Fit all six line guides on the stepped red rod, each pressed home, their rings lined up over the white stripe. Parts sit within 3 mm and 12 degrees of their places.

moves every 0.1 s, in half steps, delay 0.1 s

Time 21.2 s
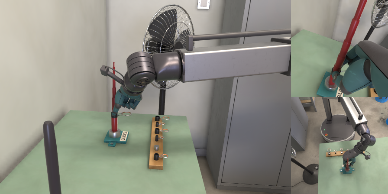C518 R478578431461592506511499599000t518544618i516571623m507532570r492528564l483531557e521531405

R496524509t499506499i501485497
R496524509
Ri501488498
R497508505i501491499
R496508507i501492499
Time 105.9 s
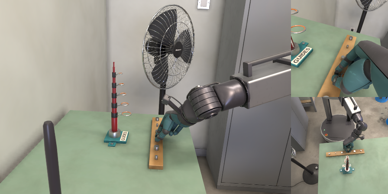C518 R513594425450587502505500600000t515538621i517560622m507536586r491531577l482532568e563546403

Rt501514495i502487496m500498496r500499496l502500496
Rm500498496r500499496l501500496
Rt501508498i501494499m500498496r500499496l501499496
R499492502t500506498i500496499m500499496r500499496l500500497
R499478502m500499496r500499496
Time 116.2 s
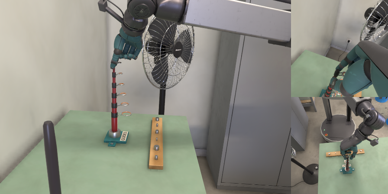C518 R477537433461592504511500599003t515532622i516562622m507537586r491531579l482533570e521494408

Rt500504500i500503501
Rt500504500
Rt500504500
Rt500504500i500498500
Rt500502500i500496499
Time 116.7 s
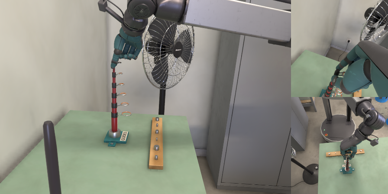C518 R477537433461592504511500599000t515537622i516565623m507537586r491531579l482533570e521494408

Rt500499500i500495499
hold
Ri500502500
Rt500505498i499504500r500500499
R500498500t501511496i500498499m500498498r500499497l501499498
R500494500t501516494i501491498m500498496r500499496l501499496
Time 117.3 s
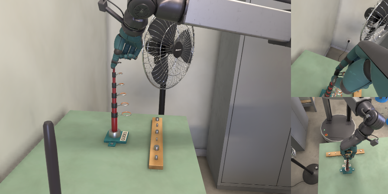C518 R477537433461592504511500599000t515537622i516562622m507537586r491531579l482533570e521494408

R501490503t502515494i502489498m500498496r500499496l502499496
R500488504m500498496r500499496l502499496
Rm500498496r500499496l502500496
Rm500498496r500499496l501499496
Rt503514494m500498496r500499496l501499496
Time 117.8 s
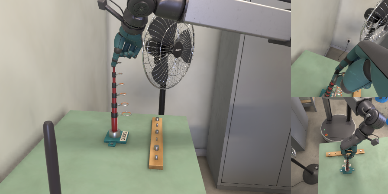C518 R477536433461592504511500599000t514540621i516561622m507535583r492530574l483531565e521493408

Rm500499496r500499496l500499496
Rt503511496i501493499m500499497l500500498
R501496503t501504499i500498500m500499500r500500501l500500501
Rt500499500i500501500m500500502
Rl500500502
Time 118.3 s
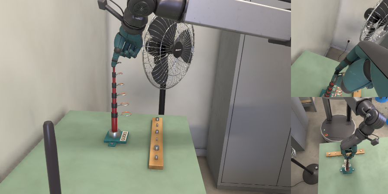C518 R477536433461592504511500599000t514539622i516561622m506534581r492528570l483530560e521493408

R499494502t500500499i500501500
R502492501t500500499i500502500l500501501
R504488502t500498499i500503500
R511482501501498503500t501491500i500509501m500501502r500501502l500500503
R521476499500498504500t500484501i499514501m500501503r500501503l500500502
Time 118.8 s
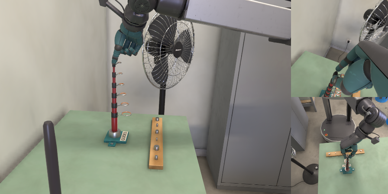C518 R477533433461592504511500599000t514537621i516564622m506535582r492529572l483531562e521492408

R541472494499496506500t501483501i499516501m500501504l499500502
R559472489501496507500t500484500i499515499m500501503r500501503l500500503
R576478486502496510500t501488500i500512499r499502503l499502506
R584486484500494509500t500493500i500507499
R575490484501494507500i500502500l500501503
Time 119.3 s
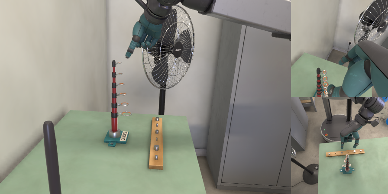C518 R491527430454589503507500600031t515515622i515585623m506536586r491531577l482531568e537488406

R559492489501496507500i500499500r500500501l500501502
R541494494t500499500i500498500
R529496495499498502500i499497500
R514498498l500500501
R506500501500500500500i500498500
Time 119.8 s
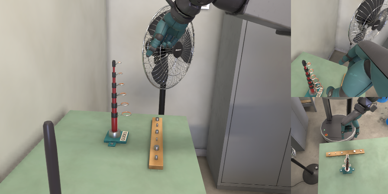C518 R504525427450587502504500600033t515512622i515584623m506536586r491531579l482533570e554488404

Ri500499500
R498500504r500500499
hold
hold
R499500502
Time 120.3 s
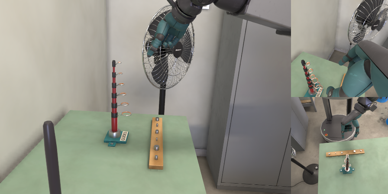C518 R504525427450587502504500600032t515512622i515582623m506536586r491531579l482532570e555488404

hold
hold
hold
hold
hold
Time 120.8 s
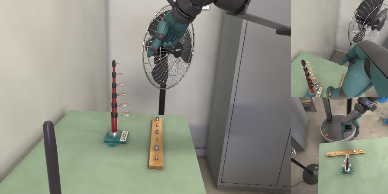C518 R504525427450587502504500600032t515512622i515582623m506536586r491531579l482532570e555488404

hold
hold
hold
hold
hold
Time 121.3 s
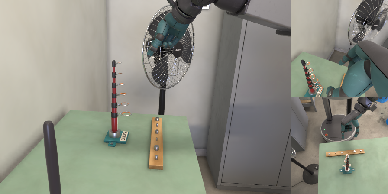C518 R504525427450587502504500600032t515512622i515582623m506536586r491532579l482532570e555488404

done
